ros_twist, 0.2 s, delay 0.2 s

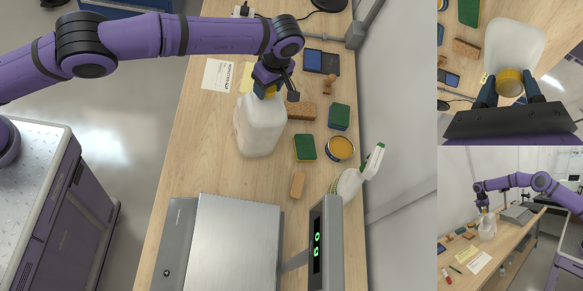R 448 -859 264, 0 0 -100, -66 75 0, 47. Camera -128 -756 993, 46 0 -89, 15 -99 7

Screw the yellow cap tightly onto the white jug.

twist: {linear: {x: 0.003, y: -0.002, z: 0.013}, angular: {x: -0.02, y: 0.02, z: -1.65}}
gripper: {position: 0.034}
